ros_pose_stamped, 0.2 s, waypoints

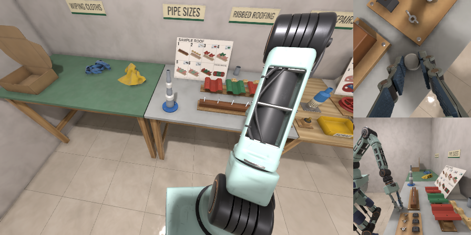R 487 -347 28, 33 -37 -87, -75 -66 0, 26. Base. Camera -4 133 690, 63 -1 -78, -2 -100 0
pose: {position: {x: 0.4872, y: -0.3466, z: 0.0275}, orientation: {x: 0.881, y: -0.398, z: 0.235, w: 0.106}}
gripper: {position: 0.0262}
base: {forward: 0.0000, left: 0.0000, turn_left: 0.000}

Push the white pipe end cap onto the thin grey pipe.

pose: {position: {x: 0.4872, y: -0.3466, z: 0.0335}, orientation: {x: 0.881, y: -0.398, z: 0.235, w: 0.106}}
gripper: {position: 0.0000}
base: {forward: -0.0001, left: 0.0000, turn_left: 0.000}
